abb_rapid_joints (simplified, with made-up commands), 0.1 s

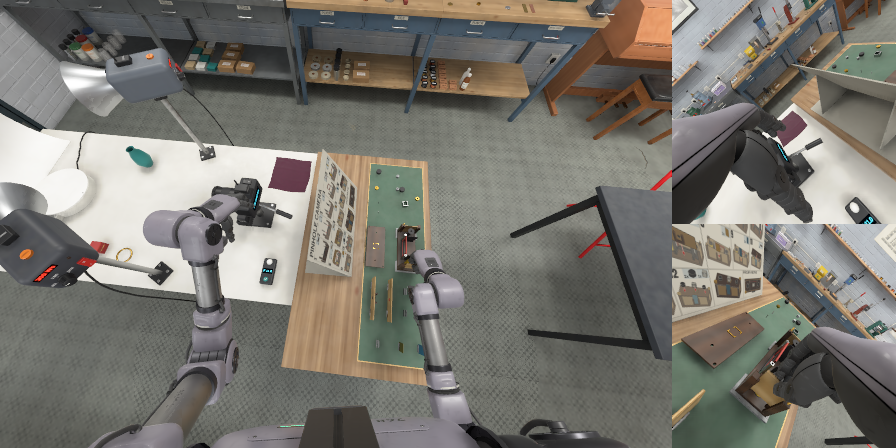R joints -22 4 110 0 -47 3, 362 -297 118, 6 -3 -100, 100 -1 6, 0, tips 15 39 124, 21 55 125, 5 52 126, -12 43 56, -28 40 51. L joints 8 10 122 21 -94 -10, 480 270 319, 0 0 -100, -94 34 0, 96, tips 15 12 123, 26 -105 124, 5 -106 125, -16 -106 122, -40 -102 103. Torso joints 732. Base. Head -3 69. Camera 216 -3 939, 36 -2 -93, -5 -100 0
T_ROB_R: MoveAbsJ [-22.4,3.9,110.0,-0.4,-47.4,3.2], v10, fine, tool0;
T_ROB_R: g_MoveTo 0.0;
T_ROB_R: Set_thumb [14.8,39.1,124.4];
T_ROB_R: Set_index [21.1,54.6,125.1];
T_ROB_R: Set_middle [5.0,52.0,125.9];
T_ROB_R: Set_ring [-11.8,42.9,56.1];
T_ROB_R: Set_little [-27.7,39.9,50.7];
T_ROB_L: MoveAbsJ [8.5,10.0,122.3,20.8,-93.7,-10.0], v10, fine, tool0;
T_ROB_L: g_MoveTo 96.0;
T_ROB_L: Set_thumb [15.0,12.0,123.1];
T_ROB_L: Set_index [25.9,-105.4,124.4];
T_ROB_L: Set_middle [5.0,-106.2,125.3];
T_ROB_L: Set_ring [-16.1,-106.3,121.7];
T_ROB_L: Set_little [-39.7,-102.0,103.2];
Set_torso [732.2];
Set_base [0.0,0.0,0.0];
Set_head [-2.8,68.7];

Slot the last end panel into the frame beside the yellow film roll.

T_ROB_R: MoveAbsJ [-22.3,3.8,109.0,-0.5,-46.5,3.2], v40, fine, tool0;
T_ROB_R: g_MoveTo 0.1;
T_ROB_R: Set_thumb [15.8,50.7,120.3];
T_ROB_R: Set_index [21.1,49.4,123.2];
T_ROB_R: Set_middle [5.0,45.3,122.7];
T_ROB_R: Set_ring [-11.7,43.0,56.1];
T_ROB_R: Set_little [-27.4,39.5,51.0];
Set_base [0.1,0.0,0.0];
